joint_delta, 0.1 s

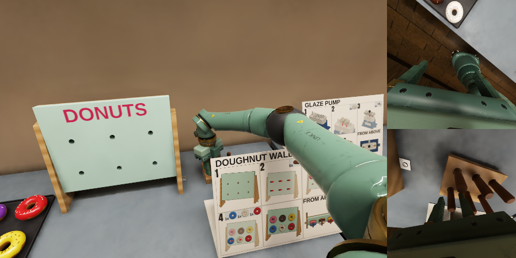R joints 80 41 -100 56 -115 98 -23, 501 -389 64, -27 -2 -96, 12 -99 -2, 34. L joints 126 74 -108 131 142 -115 94, 338 310 320, 0 0 -100, 0 -100 0, 110. Torso joints 374. Base. Head -34 36. Camera 127 -49 627, 67 -45 -59, -56 -83 0

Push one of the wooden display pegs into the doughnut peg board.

R499498500496501500498466 B500500500
